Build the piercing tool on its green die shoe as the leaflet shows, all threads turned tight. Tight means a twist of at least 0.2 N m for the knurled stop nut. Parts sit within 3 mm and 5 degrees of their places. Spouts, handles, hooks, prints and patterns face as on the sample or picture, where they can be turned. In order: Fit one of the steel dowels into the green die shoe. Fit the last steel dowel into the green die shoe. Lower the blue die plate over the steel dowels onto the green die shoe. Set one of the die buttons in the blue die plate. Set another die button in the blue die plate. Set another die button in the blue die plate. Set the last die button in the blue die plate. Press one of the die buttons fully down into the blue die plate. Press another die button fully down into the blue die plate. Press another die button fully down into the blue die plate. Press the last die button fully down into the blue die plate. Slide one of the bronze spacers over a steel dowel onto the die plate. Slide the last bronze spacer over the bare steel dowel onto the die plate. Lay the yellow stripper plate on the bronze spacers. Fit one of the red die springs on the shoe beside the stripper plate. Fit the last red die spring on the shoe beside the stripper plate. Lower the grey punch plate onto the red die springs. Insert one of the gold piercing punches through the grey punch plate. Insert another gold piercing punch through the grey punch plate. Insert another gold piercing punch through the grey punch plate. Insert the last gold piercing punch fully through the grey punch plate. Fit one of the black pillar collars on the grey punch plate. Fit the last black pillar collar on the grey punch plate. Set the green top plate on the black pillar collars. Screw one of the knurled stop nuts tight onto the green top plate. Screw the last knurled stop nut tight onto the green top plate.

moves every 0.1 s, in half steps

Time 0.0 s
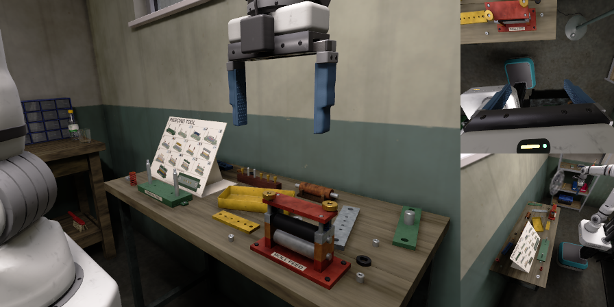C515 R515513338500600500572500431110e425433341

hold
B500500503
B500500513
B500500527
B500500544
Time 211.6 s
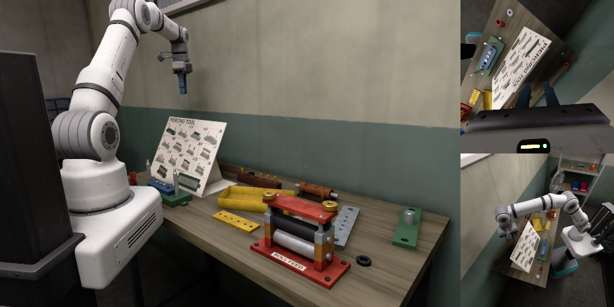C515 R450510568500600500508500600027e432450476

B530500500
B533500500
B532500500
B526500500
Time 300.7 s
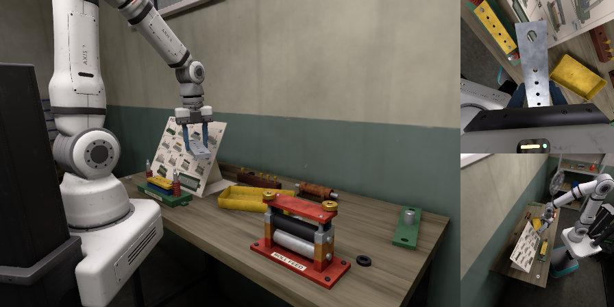C515 R469550472500600500595500531047e425433415

R403516549500464500500
R406520554501462501500
R409526557501462501500
R413530561499464501500
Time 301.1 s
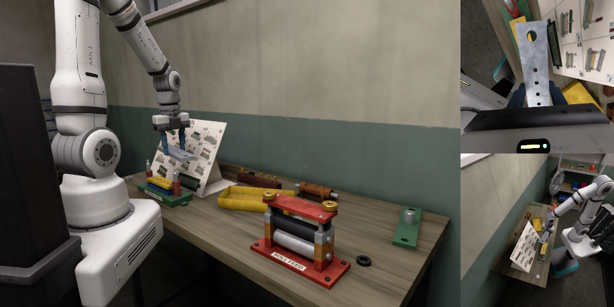C515 R449556484500600500583500555047e423434419

R419532564499466501500
R433528558501474501500
R446524546501484501500
R466518531500492500500
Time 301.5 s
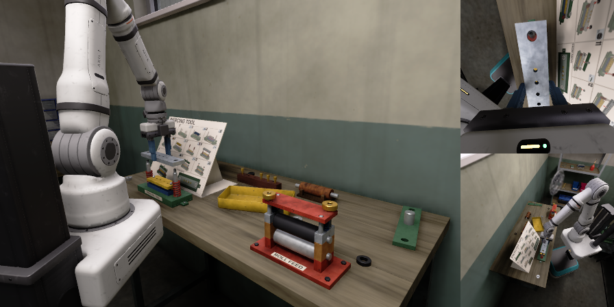C515 R436563495500600500573500568047e423436432

R482516516
R495508506
hold
hold
hold
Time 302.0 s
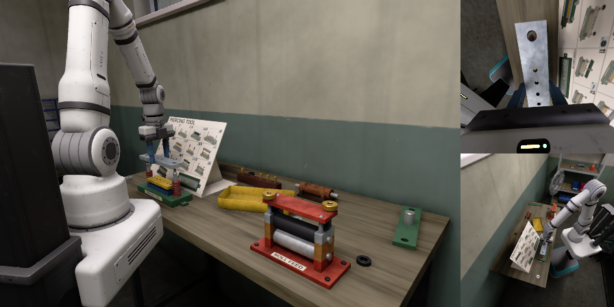C515 R435566496500600500573500569047e423437436

R499496499
R500498497
R500504497
R499510499
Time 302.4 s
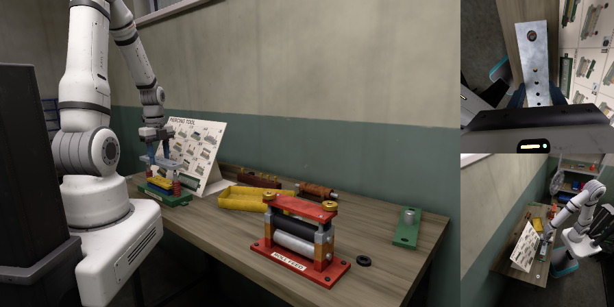C515 R434567496500600500573500569047e423437436

R499512499
R500512500
R501512499
R500512500
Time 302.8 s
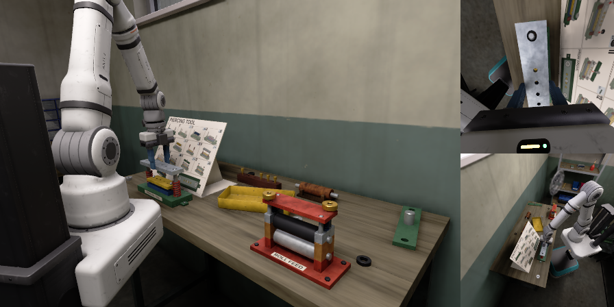C515 R434571496500600500572500569047e424439440

R500516500
R500522500
R500522500
R500518500
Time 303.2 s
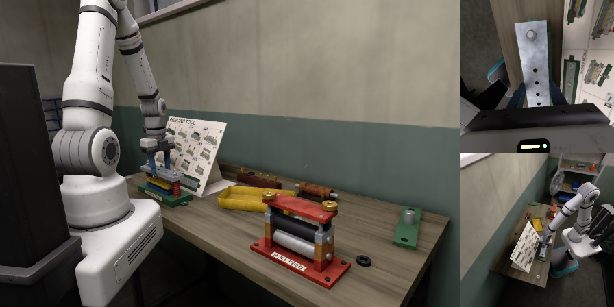C515 R434577496500600500572500569047e425441445

R500512500
R500506500
hold
hold
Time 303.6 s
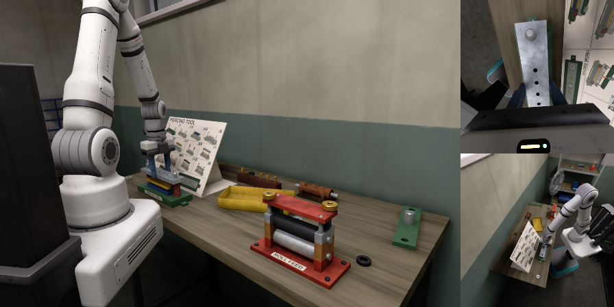C515 R434579496500600500572500569047e425441447

R500502500501500501510
R499500499501500501509
hold
R500496500
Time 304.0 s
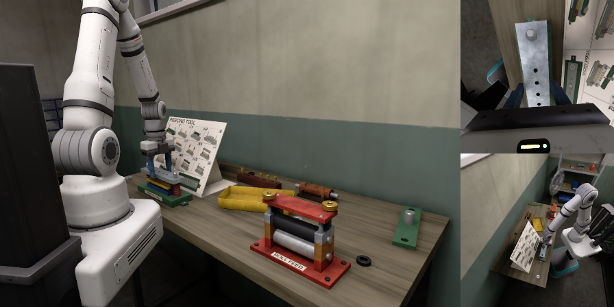C515 R434579496500600500572500569056e425441447

R500480500
R503460503
R510436515
R521418530499502499500
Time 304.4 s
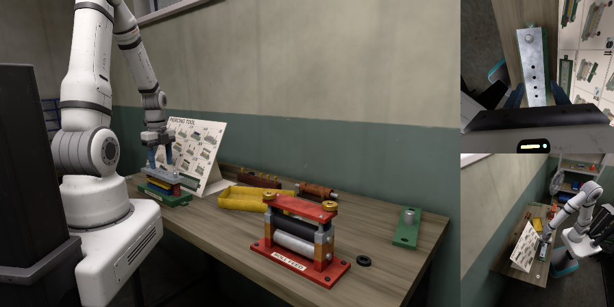C515 R436568498500600500573500569056e424439441

R531410546
R537408551
R543410556500502500500
R549416559
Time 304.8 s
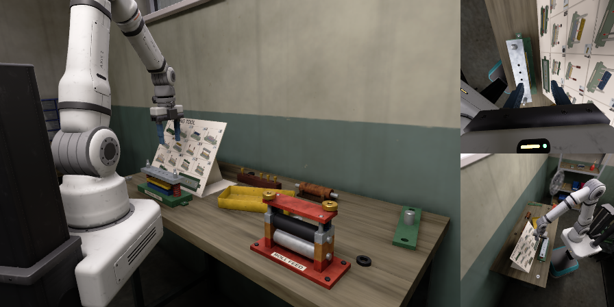C515 R444549509500600500574500568056e425437435

R554422559
R560426559500502500500
R567432560
R576442560501504499500
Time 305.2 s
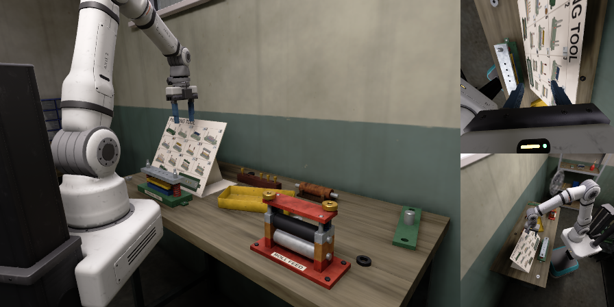C515 R458533522500600500574500567056e429439440

R588456558
R595470553500504500500
R601488547
R603504542500504500500
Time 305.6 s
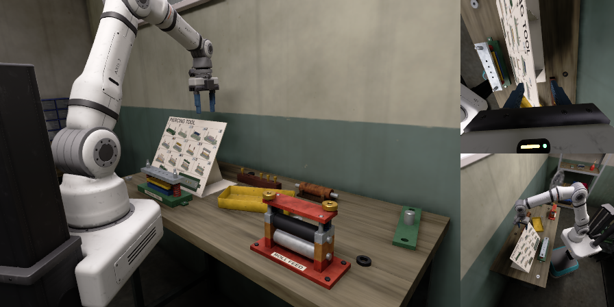C515 R478528533499600500576501565056e438445450

R603526530501504499500
R598544518501504499500
R586566504501504499500
R572582490501504499500
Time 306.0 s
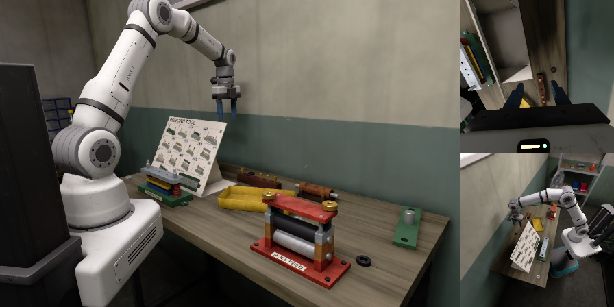C515 R498539536499600500578500563056e450454459

R554594477500504500500
R538600467500504500500
R528602464501504499500
R521600462501504499500
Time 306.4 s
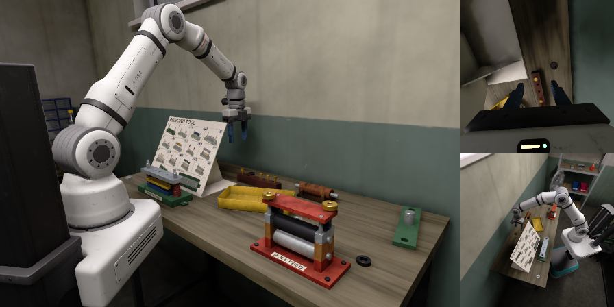C515 R507561529500600500580500560056e457459462

R516590463
R510576469499502499500
R506552479
R505532486500502500500
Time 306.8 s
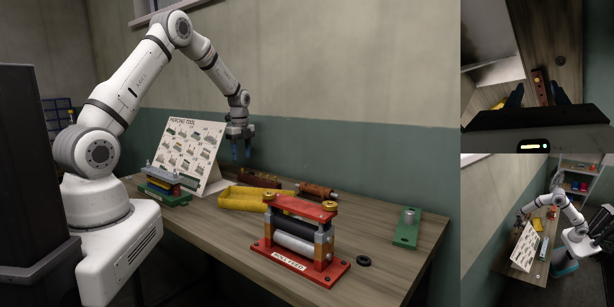C515 R509575524500600500581500559056e462463464

R503514491
R500504497
hold
hold
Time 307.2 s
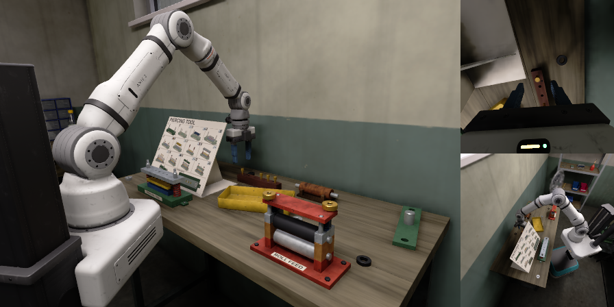C515 R509576523500600500581500559056e463463464

R500514500500500500469
R499530501
R499540501
R500536503
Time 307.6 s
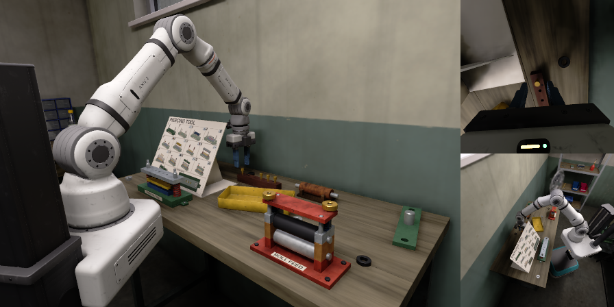C515 R509583523500600500581500559035e464466465

R500530500
R500520500
R499510499
hold
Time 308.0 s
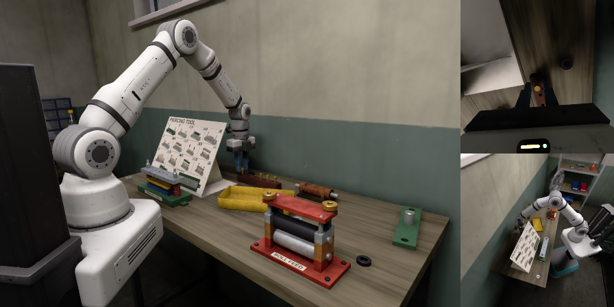C515 R509587523500600500581500559025e465468467

hold
hold
R500500500500500500475
hold
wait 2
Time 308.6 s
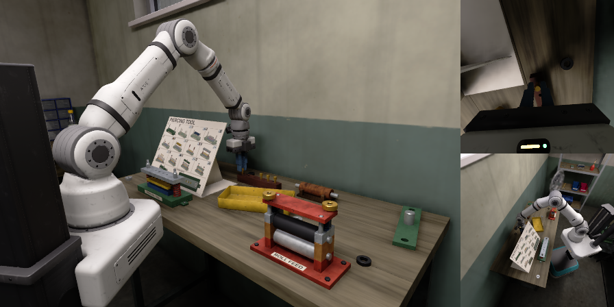C515 R509587523500600500581500559013e465468467

hold
hold
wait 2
R501486499
R501472499
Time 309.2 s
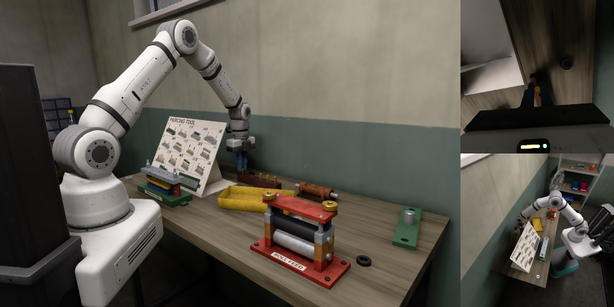C515 R509586523500600500581500559012e465468467

R500464500
R499460501
R496444507
R491426516
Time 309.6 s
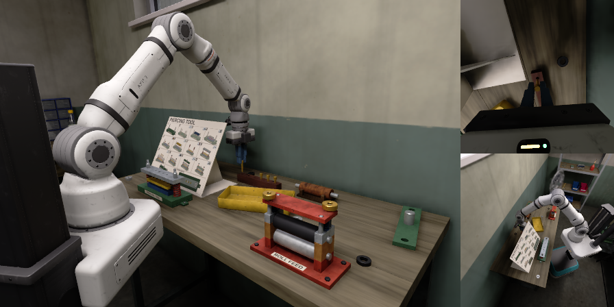C515 R509577524500600500581500559012e462463464

R484412529500502500500
R476406540500504500500
R468406546500504500500
R462406547500504500500
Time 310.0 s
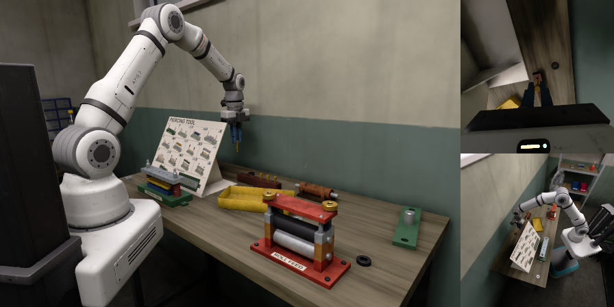C515 R504557531500600500582500557012e456458462

R456408541500504500500
R452408534500504500500
R447408525500504500500
R442408512
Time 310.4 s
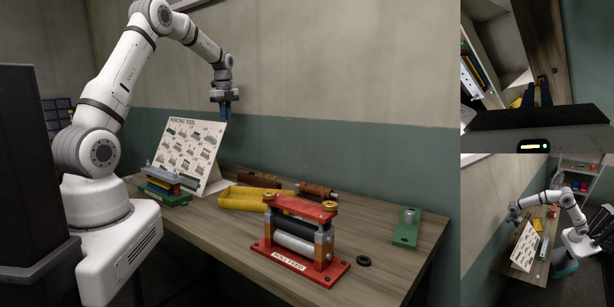C515 R493537539500600500584500554012e449454461

R435414497500504500500
R426424483
R415444468500504500500
R409468457
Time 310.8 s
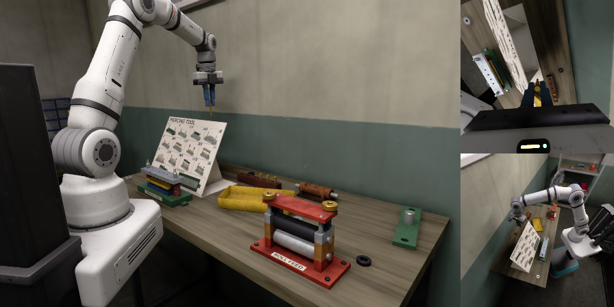C515 R477521536501600500585499552012e439446452

R409498448499502501500
R413524446500502503500
R417546448500504503500
R422558449
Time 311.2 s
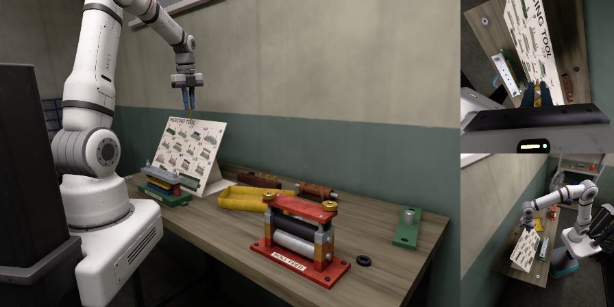C515 R459525525500600501586500550012e429439440

R428566452500502500500
R432572453500502500500
R436576454
R438578456499502501500
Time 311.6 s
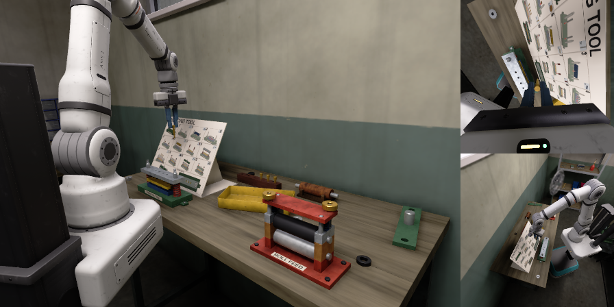C515 R444541515500600501587499549012e425437435

R439578457
R442578460500502500500
R449572464
R459560470
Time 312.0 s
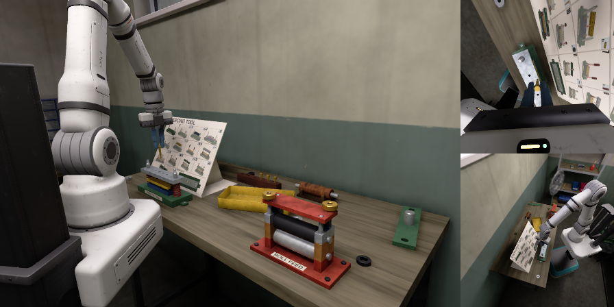C515 R431557506500600500588500548012e422437437

R475544480
R488530489
R494514495
R497504500
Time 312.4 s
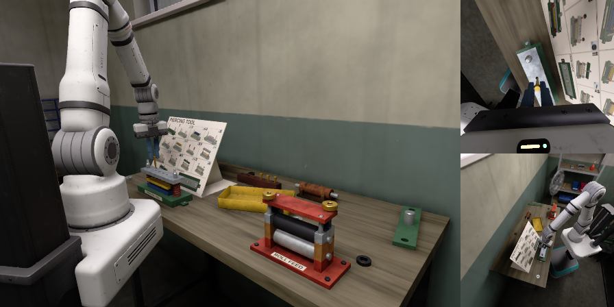C515 R428565503500600500588500548012e421438439

R500500500
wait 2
R500500500
R500504500
R500508500
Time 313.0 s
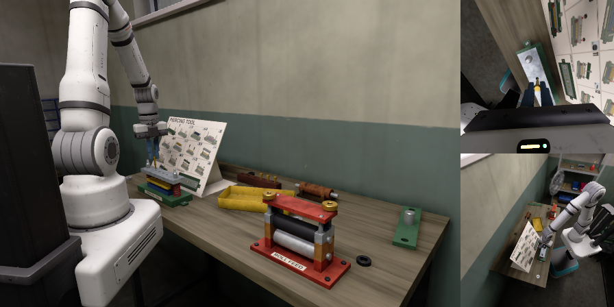C515 R428565503500600500588500548012e421438440

R500512500
R500514500
R500514500
R499516499
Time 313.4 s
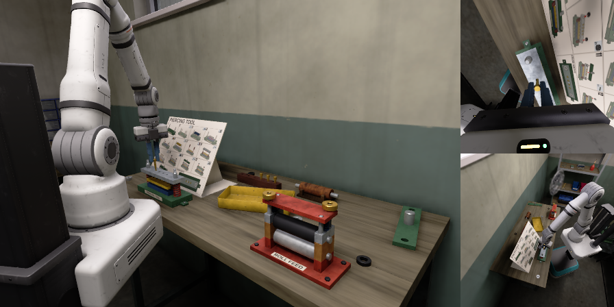C515 R428567503500600500588500548012e421439442

R500520500
R500522500
R501526499
R501528499
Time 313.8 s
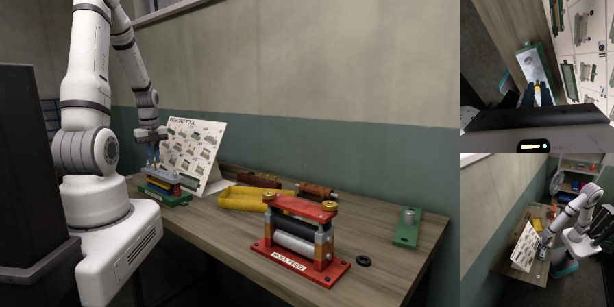C515 R428569503500600500588500548012e422440444

R500526500
R500526500
R500528500
R500528500
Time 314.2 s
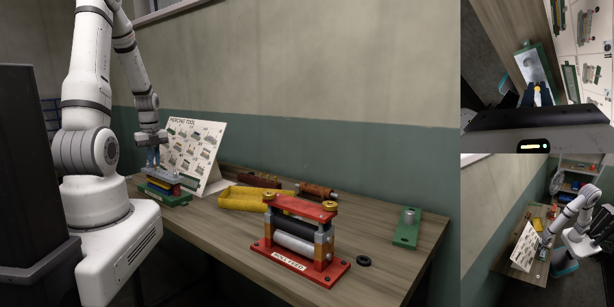C515 R428573503500600500588500548012e422441446

R500526500
R500526500
R500526500
R500528500
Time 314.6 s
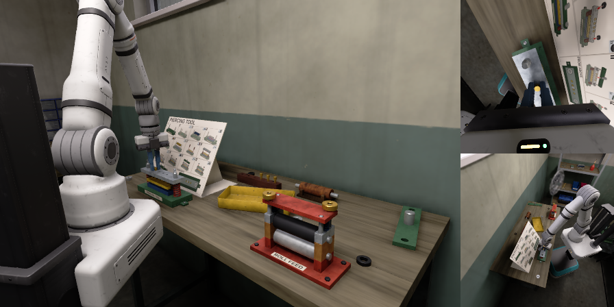C515 R428576503500600500588500548012e422442449

R500526500
R500528500
R500532500
hold
R500530500
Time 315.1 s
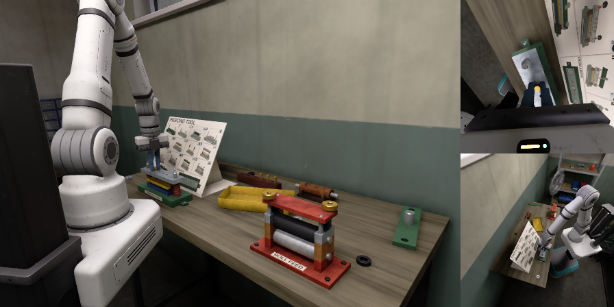C515 R428576503500600501588500548012e422442449

R500516500
R500502500
R501498499
hold
hold
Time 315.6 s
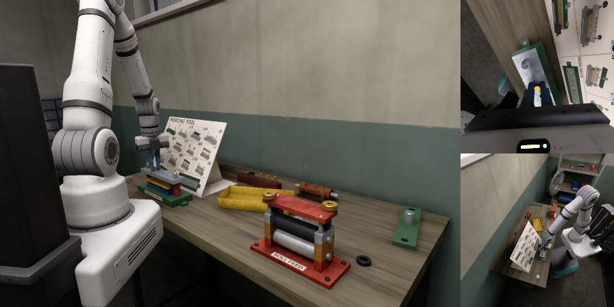C515 R428576503500600500588500548012e422442448

R500498500500500500514
hold
hold
hold
hold
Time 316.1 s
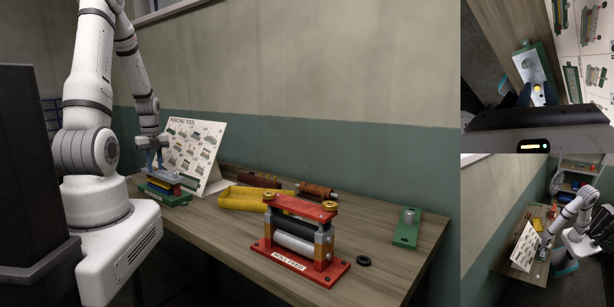C515 R428576503500600500588500548026e422442448

hold
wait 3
R501490499
R503480497
R515474487
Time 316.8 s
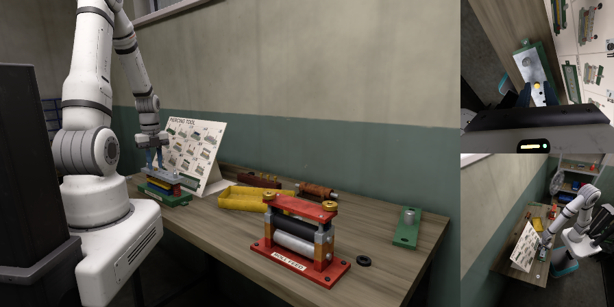C515 R428573503500600500588500548026e422441446

R533474476
R557472463
R576468453
R589470454
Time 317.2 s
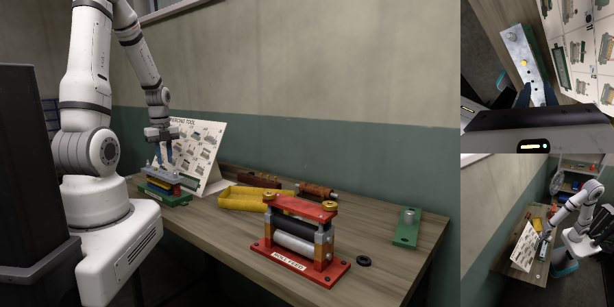C515 R441566494500600501588500548026e425438437

R595474457
R601482465
R604488471
R605494478
